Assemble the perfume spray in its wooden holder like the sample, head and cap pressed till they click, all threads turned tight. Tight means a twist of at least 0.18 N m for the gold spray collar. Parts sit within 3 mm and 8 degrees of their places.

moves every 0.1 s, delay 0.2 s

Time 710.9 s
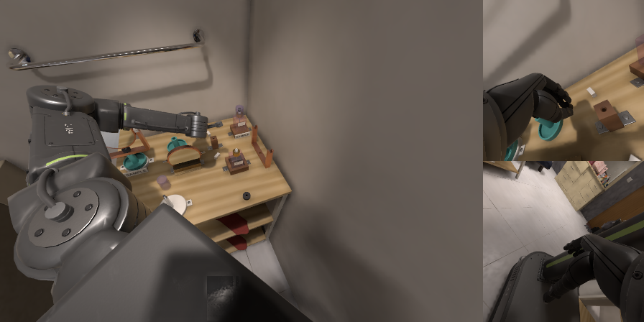C552 R543703188488599505417493444081t513490603i518589604m503590605r489590602l476588586e570604156 L458626392499596526545524414008t512472605i520451606m505451605r492465549l482465544e411555326 E535551

L515476489503522506500
L517478488502522506500
L519482486501522506500
L521485485500522506500
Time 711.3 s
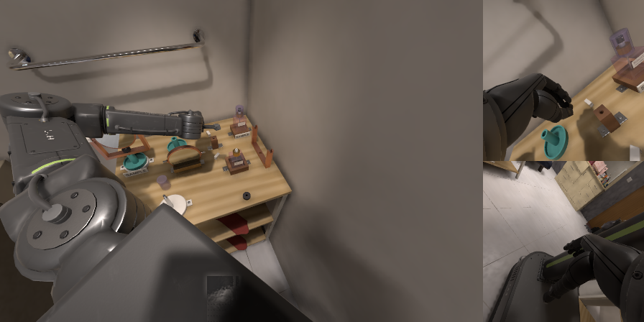C552 R543703188488599505417493444081t513490603i518589604m503590605r489590602l476588586e570604156 L463617390500594534520533408008t512472605i520451606m505451605r492465549l482465544e405555320 E535551

L522488484499522506500
L523491484499522505500
L524494483499522505500
L525497483498522505500
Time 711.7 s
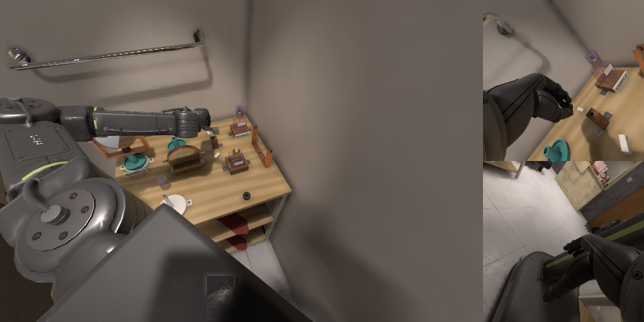C552 R543703188488599505417493444081t513490603i518589604m503590605r489590602l476588586e570604156 L470611385502594534491534406008t512472605i520451606m505451605r492465549l482465544e402555316 E535551

L525499483496521505500
L526500483494521505500
L526500483492521505500
L527501483490520504500
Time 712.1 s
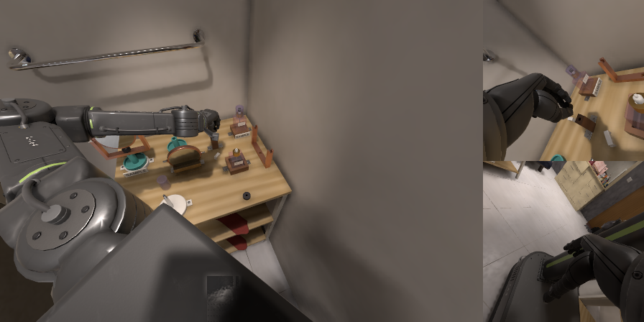C552 R543703188488599505417493444081t513490603i518589604m503590605r489590602l476588586e570604156 L478610379504595531465530411008t512472605i520451606m505451605r492465549l482465544e401554316 E535551

L527502483489519504500
L527505482488518504500
L527507483487517505500
L523513486487515505500
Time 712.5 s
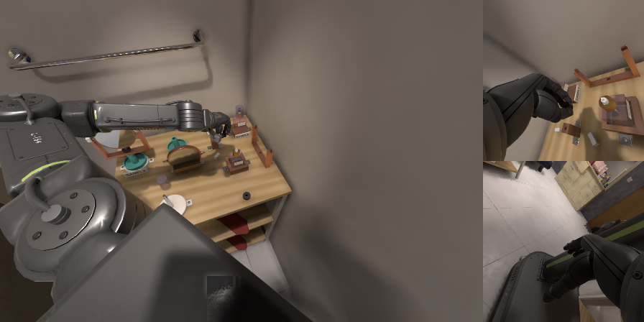C552 R543703188488599505417493444081t513490603i518589604m503590605r489590602l476588586e570604156 L488611372504598519442518420008t512472605i520451606m505451605r492465549l482465544e404554319 E535551

L518517490489511504500
L510514494493507502500e511497512
hold
hold
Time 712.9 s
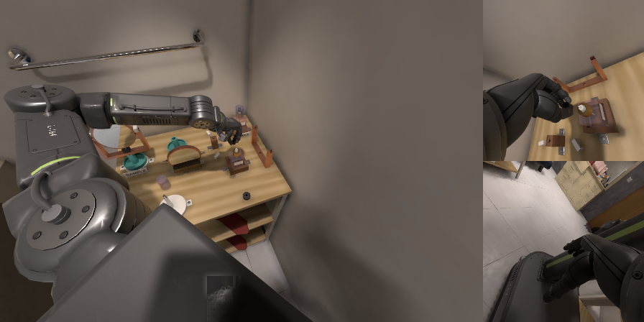C552 R543703188488599505417493444081t513490603i518589604m503590605r489590602l476588586e570604156 L495614367501600505429504430008t512472605i520451606m505451605r492465549l482465544e410553325 E535551

hold
L500499499
hold
L501502499t502491497m500503499r500499499
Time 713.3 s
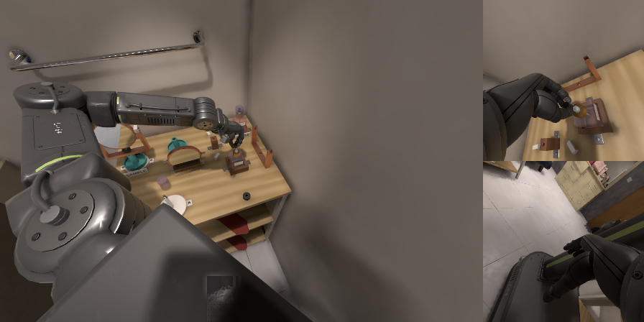C552 R543703188488599505417493444081t513490603i518589604m503590605r489590602l476588586e570604156 L497617366500600500426500433008t512472605i520451606m505451605r492465549l482465544e411553327 E535551

L501504499
L501505499
L501504500
L500503500
L500503500
